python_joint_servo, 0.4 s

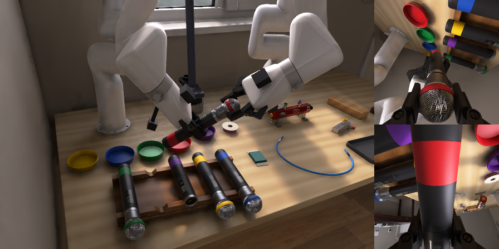R joints -35 -31 50 154 77 62 72, 379 -117 162, 9 64 -76, -96 27 11, 34. L joints 16 4 10 124 62 64 89, 411 -28 230, -27 -75 -60, 93 -4 -37, 46. Camera 1023 -362 585, -81 27 -52, 30 95 4
right.servo_j([-0.607, -0.538, 0.877, 2.689, 1.352, 1.080, 1.250])
right.gripper.move(0.034)
left.servo_j([0.278, 0.062, 0.182, 2.171, 1.073, 1.111, 1.547])
left.gripper.move(0.046)

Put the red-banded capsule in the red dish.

right.servo_j([-0.606, -0.540, 0.874, 2.690, 1.353, 1.082, 1.248])
right.gripper.move(0.000)
left.servo_j([0.283, 0.061, 0.165, 2.162, 1.060, 1.130, 2.486])
left.gripper.move(0.037)
